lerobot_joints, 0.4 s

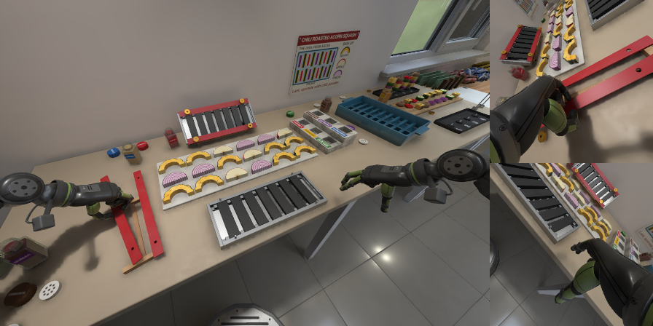R joints 41 85 -46 107 103 -55 -30, 420 -361 64, -2 1 -100, 71 71 -1, 96, tips 15 -12 123, 24 105 124, 6 106 125, -10 41 66, -22 39 59. L joints 27 92 -43 107 112 -43 -44, 392 389 22, 0 0 -100, -69 72 0, 10, tips 17 -27 107, 18 -62 107, 6 -43 71, -10 -40 62, -21 -39 57. Torso joints 421. Base. Head 0 44. Camera 104 1 514, 72 0 -70, 0 -100 0
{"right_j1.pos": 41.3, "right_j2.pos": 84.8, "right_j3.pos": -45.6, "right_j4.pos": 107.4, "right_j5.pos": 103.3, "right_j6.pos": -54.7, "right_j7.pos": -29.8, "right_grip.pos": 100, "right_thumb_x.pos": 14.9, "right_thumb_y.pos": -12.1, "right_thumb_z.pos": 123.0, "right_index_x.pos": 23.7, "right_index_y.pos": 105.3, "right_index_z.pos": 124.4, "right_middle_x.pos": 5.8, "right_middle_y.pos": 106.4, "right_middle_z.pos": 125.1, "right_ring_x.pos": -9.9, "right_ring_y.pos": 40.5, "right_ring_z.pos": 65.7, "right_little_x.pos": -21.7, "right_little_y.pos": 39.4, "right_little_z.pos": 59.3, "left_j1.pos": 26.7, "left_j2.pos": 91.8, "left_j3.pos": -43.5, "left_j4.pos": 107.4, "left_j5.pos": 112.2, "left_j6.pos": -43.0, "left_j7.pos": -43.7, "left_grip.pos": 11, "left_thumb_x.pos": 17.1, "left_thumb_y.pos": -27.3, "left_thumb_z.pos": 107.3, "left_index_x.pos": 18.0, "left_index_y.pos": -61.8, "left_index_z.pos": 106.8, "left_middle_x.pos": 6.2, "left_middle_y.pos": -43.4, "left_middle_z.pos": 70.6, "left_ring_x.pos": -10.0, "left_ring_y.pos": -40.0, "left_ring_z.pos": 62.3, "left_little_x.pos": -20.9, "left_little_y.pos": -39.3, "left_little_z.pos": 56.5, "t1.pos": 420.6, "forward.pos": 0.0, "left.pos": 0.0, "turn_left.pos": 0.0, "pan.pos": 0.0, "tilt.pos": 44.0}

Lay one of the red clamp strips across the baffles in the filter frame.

{"right_j1.pos": 41.3, "right_j2.pos": 84.8, "right_j3.pos": -45.6, "right_j4.pos": 107.3, "right_j5.pos": 103.3, "right_j6.pos": -54.7, "right_j7.pos": -29.8, "right_grip.pos": 100, "right_thumb_x.pos": 14.9, "right_thumb_y.pos": -12.1, "right_thumb_z.pos": 123.4, "right_index_x.pos": 23.8, "right_index_y.pos": 105.8, "right_index_z.pos": 124.3, "right_middle_x.pos": 5.9, "right_middle_y.pos": 106.6, "right_middle_z.pos": 125.1, "right_ring_x.pos": -10.0, "right_ring_y.pos": 40.5, "right_ring_z.pos": 65.5, "right_little_x.pos": -21.7, "right_little_y.pos": 39.5, "right_little_z.pos": 59.4, "left_j1.pos": 31.6, "left_j2.pos": 89.6, "left_j3.pos": -37.2, "left_j4.pos": 111.1, "left_j5.pos": 110.8, "left_j6.pos": -54.5, "left_j7.pos": -40.6, "left_grip.pos": 0, "left_thumb_x.pos": 18.1, "left_thumb_y.pos": -35.4, "left_thumb_z.pos": 103.4, "left_index_x.pos": 18.8, "left_index_y.pos": -54.8, "left_index_z.pos": 104.1, "left_middle_x.pos": 6.2, "left_middle_y.pos": -43.5, "left_middle_z.pos": 65.5, "left_ring_x.pos": -9.9, "left_ring_y.pos": -40.5, "left_ring_z.pos": 58.1, "left_little_x.pos": -20.8, "left_little_y.pos": -39.7, "left_little_z.pos": 53.7, "t1.pos": 420.6, "forward.pos": 0.0, "left.pos": 0.0, "turn_left.pos": 0.0, "pan.pos": 0.0, "tilt.pos": 44.0}
